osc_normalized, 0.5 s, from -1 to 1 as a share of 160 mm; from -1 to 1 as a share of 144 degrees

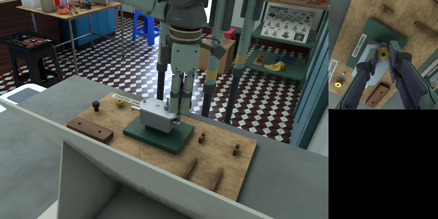R 563 346 120, 0 0 -100, 69 73 0, 19. Camera 967 666 437, -62 -56 -55, -69 72 5

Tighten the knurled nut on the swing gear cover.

[-0.002, 0.001, -0.001, 0.000, 0.000, -0.382, 0.51]
